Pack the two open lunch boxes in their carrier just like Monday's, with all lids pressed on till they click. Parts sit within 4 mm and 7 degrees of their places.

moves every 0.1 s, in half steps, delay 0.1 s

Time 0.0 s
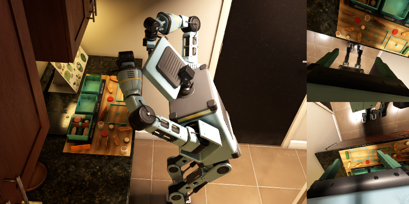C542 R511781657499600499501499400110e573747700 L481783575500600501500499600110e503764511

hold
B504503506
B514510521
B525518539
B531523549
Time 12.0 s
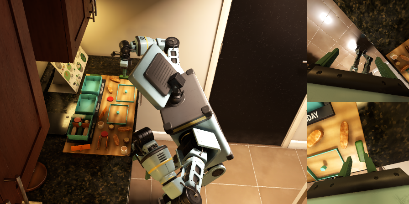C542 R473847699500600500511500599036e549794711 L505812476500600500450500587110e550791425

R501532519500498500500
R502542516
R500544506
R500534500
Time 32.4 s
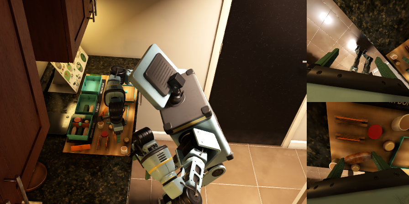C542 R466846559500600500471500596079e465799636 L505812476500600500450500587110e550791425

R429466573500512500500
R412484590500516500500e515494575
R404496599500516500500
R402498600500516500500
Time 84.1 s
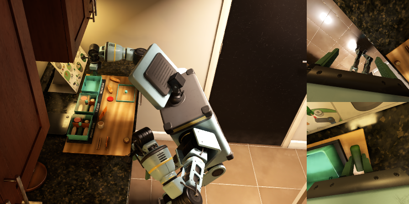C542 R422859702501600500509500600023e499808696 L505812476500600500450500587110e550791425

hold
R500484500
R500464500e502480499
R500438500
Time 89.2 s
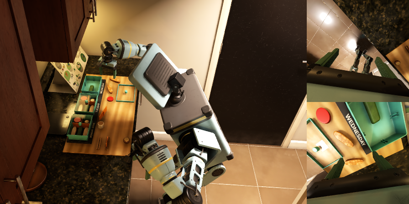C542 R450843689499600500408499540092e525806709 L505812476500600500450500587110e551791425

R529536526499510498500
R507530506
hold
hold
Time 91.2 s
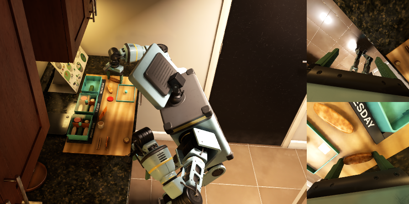C542 R456859694500600500411500546085e531808710 L505812476500600500450500587110e551791425

R500500500500500500497
hold
R500500500500500500497
hold
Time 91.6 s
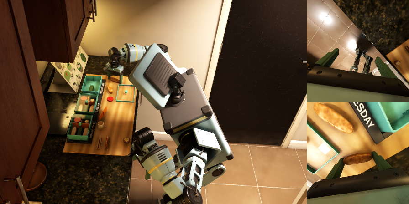C542 R456859694500600500411500546081e531808710 L505812476500600500450500587110e551791425

hold
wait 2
R500484500
R500466500
R500440500
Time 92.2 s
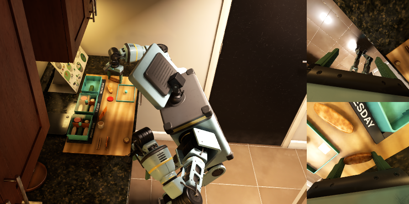C542 R456857694501600500411501546080e531808710 L505812476500600500450500587110e551791425

R497424497502504499500
R482434479502524499500
R462458461500546500500
R446478445500564500500
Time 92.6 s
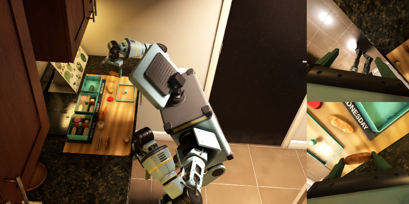C542 R453843691500600500417500556080e524806709 L505812476500600500450500587110e551791425

R436490436500574500500e428486473 Le500502500
R433498433500576500500
R433498435501578502500
R438506435500576500500
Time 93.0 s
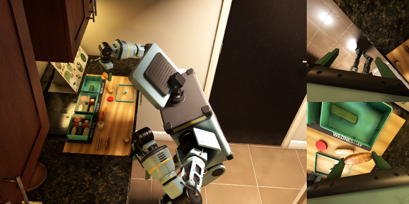C542 R440841678501600500457500590080e508804702 L505812476500600500450500587110e550791425

R442510440500570500500
R458514456500552500500
R475518473501532502500
R490512489501514502500
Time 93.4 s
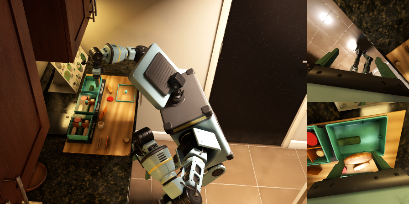C542 R429843667501600500501500600080e498804695 L505812476500600500450500587110e550791425

R497504497500504500500
hold
hold
R499512498
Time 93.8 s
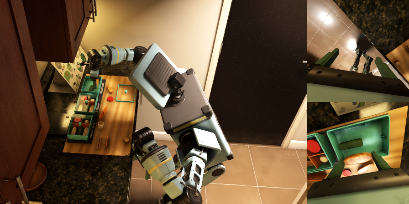C542 R428844666501600501505499600080e498804695 L505812476500600500450500587110e550791425

R501528497
R502544499
R500552500e506508504
R500544500
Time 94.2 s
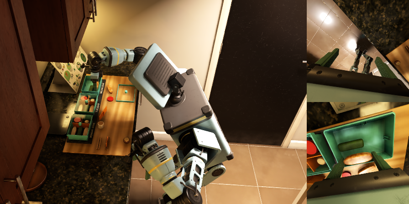C542 R428851666501600501505499600080e498806696 L505812476500600500450500587110e550791425

R500526500
R502514499
hold
hold
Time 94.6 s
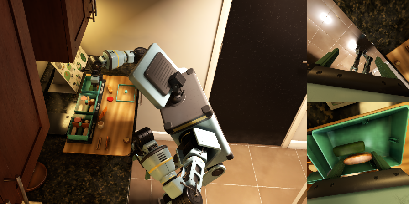C542 R428857666501600501504499600080e499807696 L505812476500600500450500587110e551791425

hold
R500498500498500501506
hold
R500500500500500500500
hold
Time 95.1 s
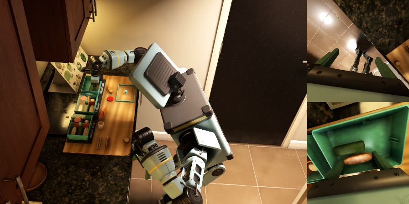C542 R428857666500600500504500600086e499807696 L505812476500600500450500587110e551791425

R498498501496500500500
R498490501487500500500
R500486500479500501500
R501484497477500502500
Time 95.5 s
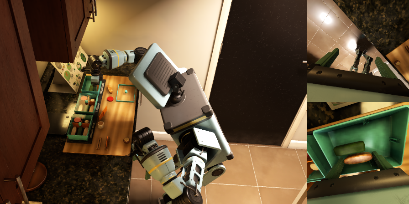C542 R428855666500600494504506600086e500807697 L505812476500600500450500587110e551791425

R500488496483500500495
R499494492
R498502490498500501493
R500502489
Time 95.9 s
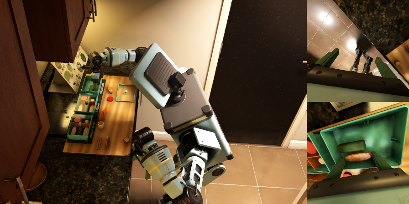C542 R428853664500599484504516599075e501807698 L505812476500600500450500587110e551791425

hold
hold
hold
R499486503
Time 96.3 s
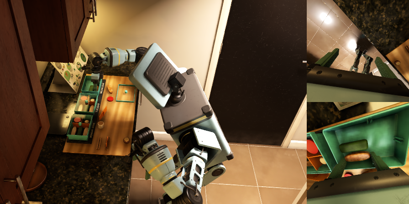C542 R428854663499599484504516599074e501807698 L505812476500600500450500587110e551791425

R499470503
R501458502
R505458502502498499505
R522472507506490500500
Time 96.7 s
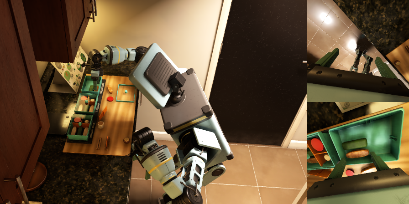C542 R428846664500599484504516599079e501805697 L505812476500600500450500587110e551791425

R545488511511478500510
R575496517515464501500
R591496522518456502504
R578496520516462503500
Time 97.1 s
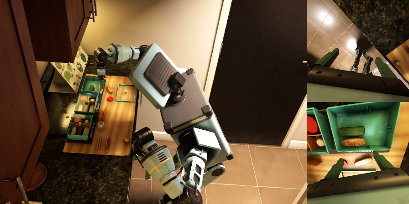C542 R442844667501600495480505598093e510805703 L505812476500600500450500587110e551791425

R550496514511474502500
R523500504506486500500
hold
hold
